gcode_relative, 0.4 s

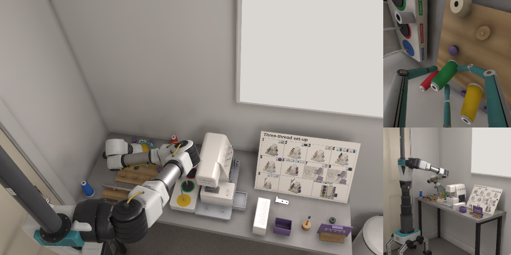R 590 -142 826, 39 -47 -79, 41 86 -31, 59, tips 0 -35 200, 32 19 199, -31 18 200. Base. Camera -418 -512 2281, 63 11 -77, 6 -99 -9

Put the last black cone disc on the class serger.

G91 G1 X0.3 Y0.1 Z32.1 A0.0 B0.0 C0.0 S59.3
